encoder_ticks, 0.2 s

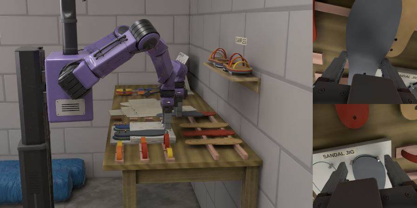R joints 128 8 46 101 -34 -62 88, 448 -20 70, -1 0 -100, -11 -99 0, 82. L joints 124 25 39 91 -36 -70 55, 546 172 72, 1 0 -100, -11 -99 0, 77. Torso joints 687. Base. Camera 96 -1624 520, 18 96 -21, 98 -19 0
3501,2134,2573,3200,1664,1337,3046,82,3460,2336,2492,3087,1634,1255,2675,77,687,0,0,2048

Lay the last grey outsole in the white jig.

3415,2118,2572,3004,1702,1251,2961,82,3548,2362,2465,3277,1585,1319,2768,72,688,0,0,2048
